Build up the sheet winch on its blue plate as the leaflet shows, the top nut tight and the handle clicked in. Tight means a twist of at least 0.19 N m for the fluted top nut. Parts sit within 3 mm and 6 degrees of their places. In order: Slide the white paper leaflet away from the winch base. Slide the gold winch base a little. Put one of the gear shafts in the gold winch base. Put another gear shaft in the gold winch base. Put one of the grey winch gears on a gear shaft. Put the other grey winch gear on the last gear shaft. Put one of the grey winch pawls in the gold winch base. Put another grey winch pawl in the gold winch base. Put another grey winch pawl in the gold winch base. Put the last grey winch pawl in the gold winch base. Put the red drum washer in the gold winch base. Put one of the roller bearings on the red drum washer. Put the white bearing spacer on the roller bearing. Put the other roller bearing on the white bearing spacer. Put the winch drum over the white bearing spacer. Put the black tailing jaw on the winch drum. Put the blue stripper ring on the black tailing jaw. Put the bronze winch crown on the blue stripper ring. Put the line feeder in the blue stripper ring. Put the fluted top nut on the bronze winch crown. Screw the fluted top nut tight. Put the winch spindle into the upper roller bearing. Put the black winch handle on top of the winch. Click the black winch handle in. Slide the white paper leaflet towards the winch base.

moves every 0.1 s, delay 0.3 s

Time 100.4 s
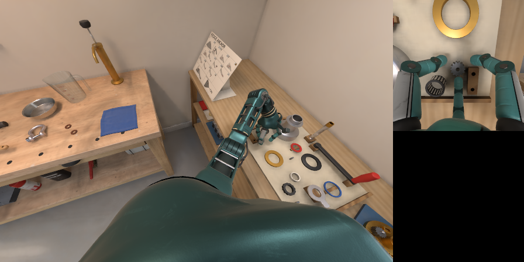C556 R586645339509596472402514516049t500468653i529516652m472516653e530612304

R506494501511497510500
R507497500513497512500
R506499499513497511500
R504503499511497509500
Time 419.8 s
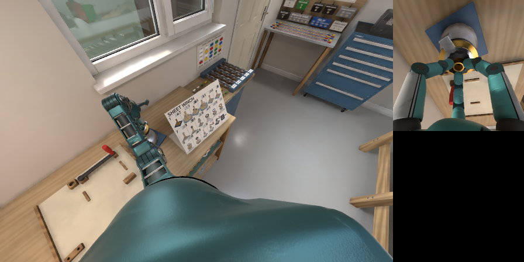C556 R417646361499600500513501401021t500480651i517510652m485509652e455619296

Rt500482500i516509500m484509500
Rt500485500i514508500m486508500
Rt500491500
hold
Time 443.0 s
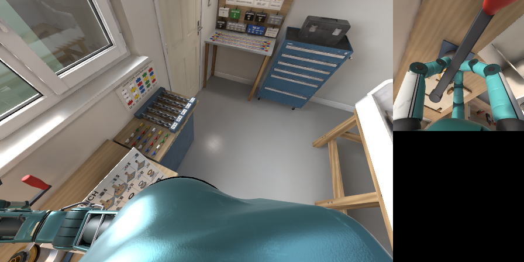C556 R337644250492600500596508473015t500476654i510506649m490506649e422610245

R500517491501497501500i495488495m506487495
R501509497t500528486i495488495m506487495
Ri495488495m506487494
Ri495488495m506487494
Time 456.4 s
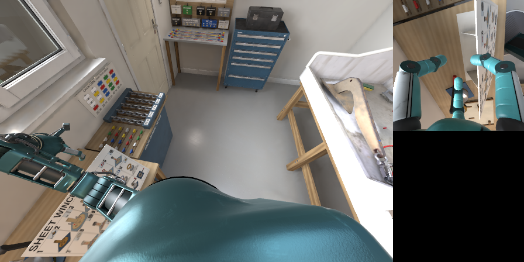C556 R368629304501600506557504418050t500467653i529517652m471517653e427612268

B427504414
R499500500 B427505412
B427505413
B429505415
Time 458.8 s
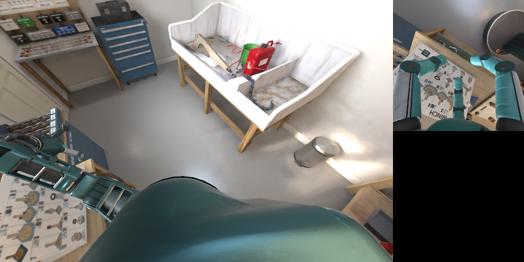C556 R368629304501600506557505418050t500467653i529517652m471517653e427612268

B500501581
B499501582
B499501579
B499501576
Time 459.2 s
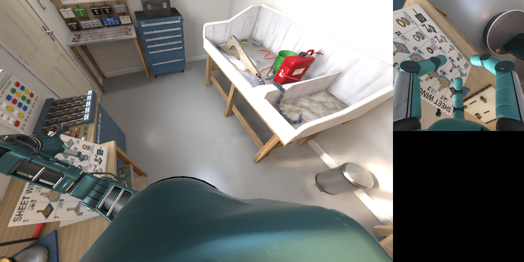C556 R368629303501600506557504418050t500467653i529517652m471517653e427612268

B499501569
B499501561
B499501551
R501500501 B499501541
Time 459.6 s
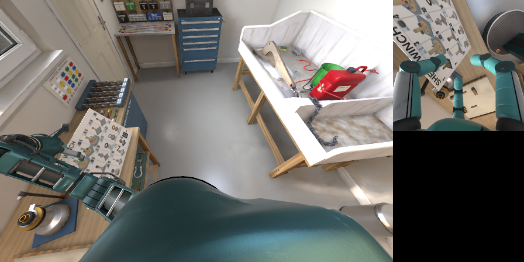C556 R368629303501600506557505418050t500467653i529517652m471517653e427612268

B499501528
B500501516
R501500502 B501501508
B504501511
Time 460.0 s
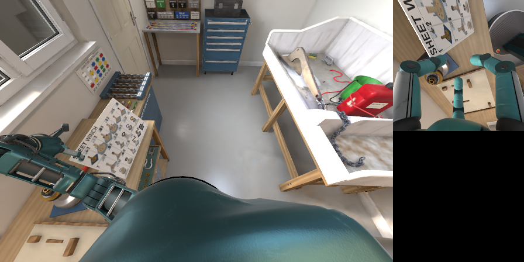C556 R368629304501600506557505418050t500467653i529517652m471517653e427612268

B510501522
R499500499 B516501535
B521502544
B526502553
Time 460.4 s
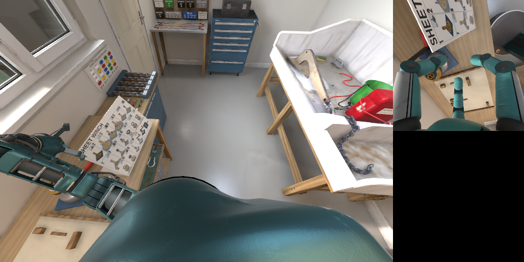C556 R368629304501600506557505418050t500467653i529517652m471517653e427612269

B530502560
B532502565
R500500500 B533502570
B534502573
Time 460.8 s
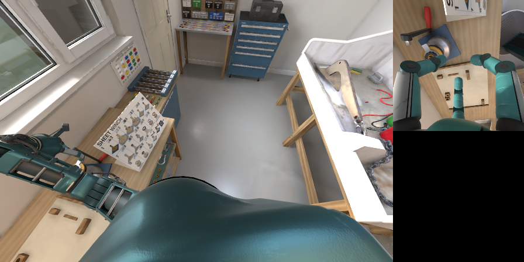C556 R368629304501600506557505418050t500467653i529517652m471517653e427612268

R499500499 B533502573
B532502571
B530502566
B527501558
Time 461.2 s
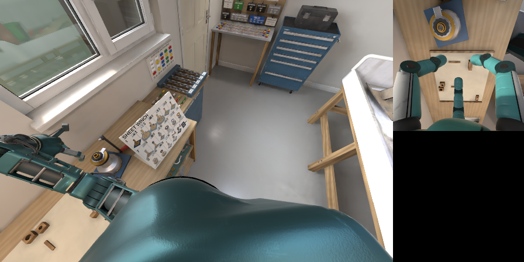C556 R368629304501600506557504418050t500467653i529517652m471517653e427612268

B522501549
B517501539
B512500528
R502499499 B507500516
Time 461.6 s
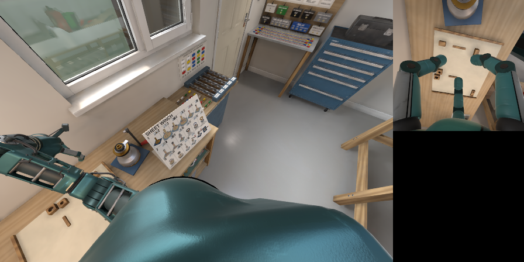C556 R368629303501600506557504418050t500467653i529517652m471517653e427612267

R502500501
R502500501
hold
hold
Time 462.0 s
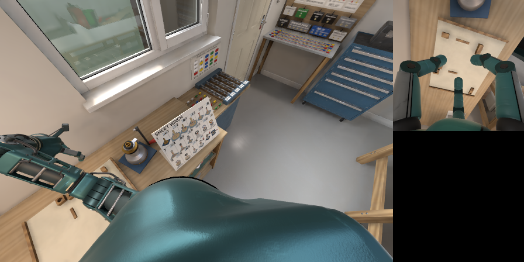C556 R368629304501600506557504418050t500467653i529517652m471517653e427612268

hold
hold
hold
hold
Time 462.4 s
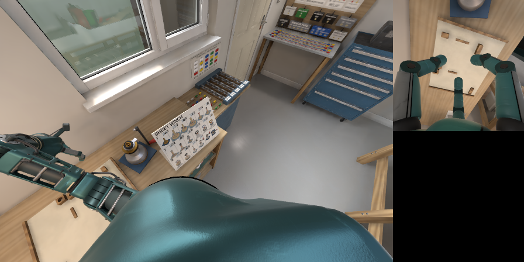C556 R368629304501600506557505418050t500467653i529517652m471517653e427612268

R506501508500502500500
R512502518499505500500
R518504530499507500500
R523505537499509500500
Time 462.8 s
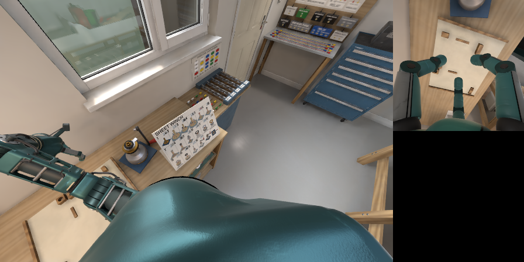C556 R369629305501600506556505417050t500467653i529517652m471517653e428612269

R527506542499510501500
R529505544499511501500
R529505544499512500500
R529506544499512500500
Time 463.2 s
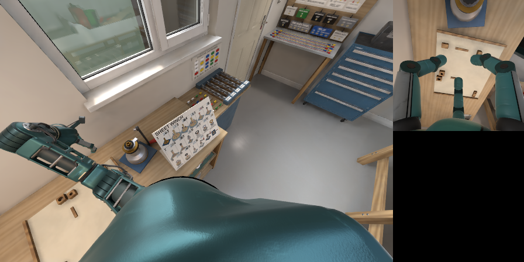C556 R378631319501600504546503411050t500467653i529517652m471517653e432614276

R528506545499511501500
R528506545499511501500
R529506544499511501500
R530506544500511500500
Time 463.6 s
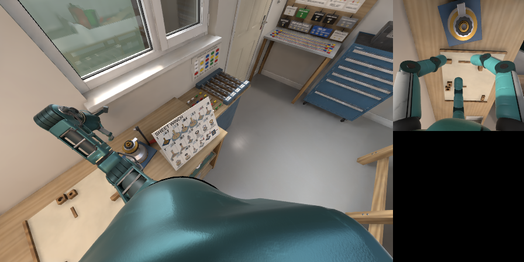C556 R390634337501600502530502405050t500467653i529517652m471517653e438614286

R528506539500511500500
R524506534500510501500
R517509525500507501500
R511513516500504500500
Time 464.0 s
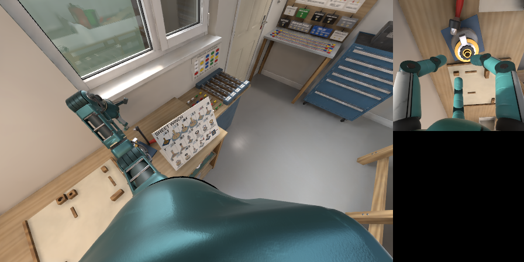C556 R402636355501600501515500401050t500467653i529517652m471517653e444611295

R505517507500502500500
R502518502500501500500
R500512500
hold
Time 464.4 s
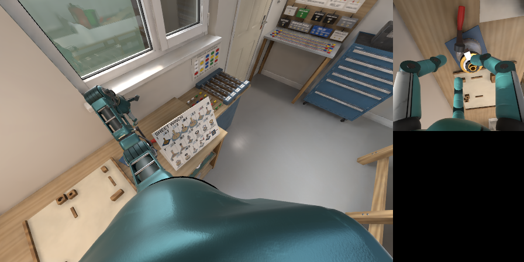C556 R407641362500600500507500400050t500467653i529517652m471517653e447611299

hold
hold
R501504500500503500500
R501508500500505500500
R501510499500506500500
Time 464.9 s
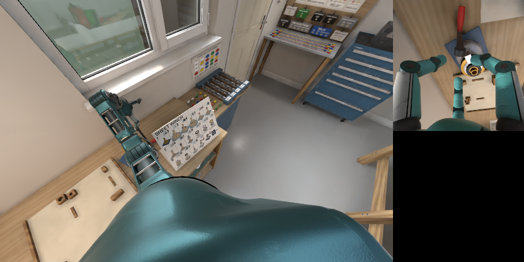C556 R407644362500600500507500400050t500467653i529517652m471517653e448612298

R501510499500506500500
R502512499
R501513500500503500500
R500513500
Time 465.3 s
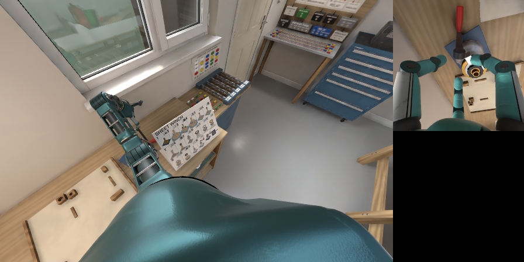C556 R408648362500600500499500400050t500467653i529517652m471517653e448613297

R500513500
R500513500
R500512500
R500507500
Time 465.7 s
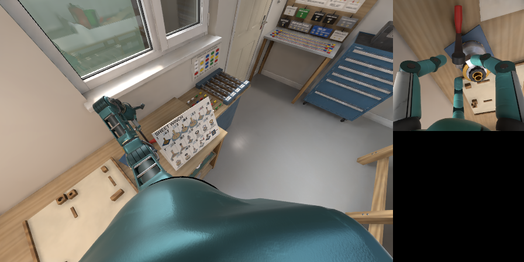C556 R408653362500600500497500400050t500467653i529517652m471517653e449614297

hold
hold
hold
R500500500
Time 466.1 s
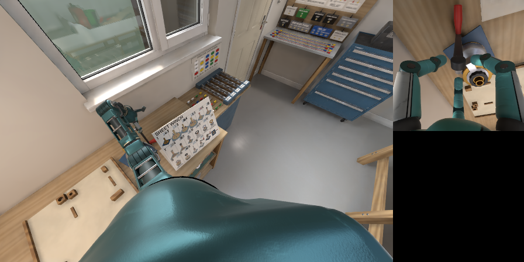C556 R408657362500600500497500400050t500467653i529517652m471517653e449615296

Rt500510500i492495502
hold
Ri491495501
Ri490494498
Ri491495498
Ri486492496
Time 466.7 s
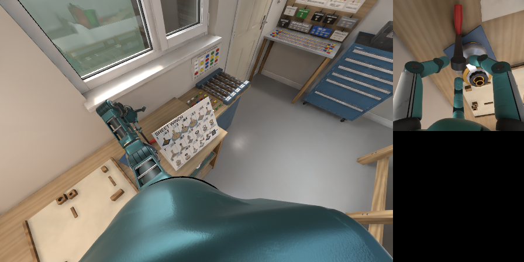C556 R408657362500600500497500400040t500475653i523513654m471517653e449615296

Rt500503499i486492495
Rt500505498i484491493
Rt500509496i484491491
Rt500513495i486492492
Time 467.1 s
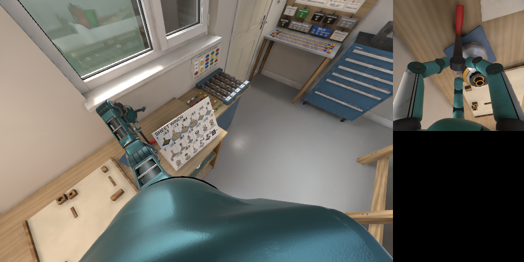C556 R408657362500600500497500400036t500474653i516509654m471517653e449615296

Rt500517494i488493493
hold
hold
hold
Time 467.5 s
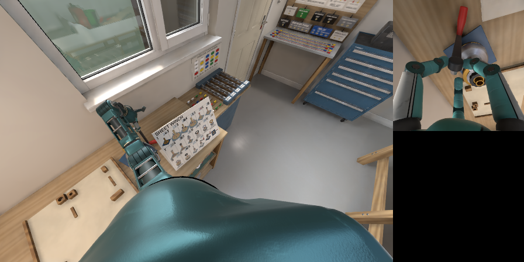C556 R408657362500600500497500400035t500473653i514508653m471517653e449615296

hold
hold
R501499501
hold
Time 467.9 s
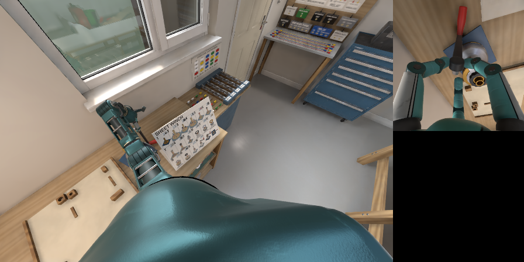C556 R408657362500600500497500400035t500475653i516509654m471517653e449615296

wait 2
R500498500
R500496500
R500493500
R500491499
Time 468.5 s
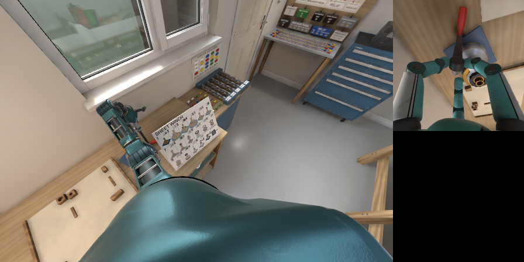C556 R408657362500600500497500400035t500475653i516509654m471517653e449615296

R500489499
R500488499
R500488500
R500489500
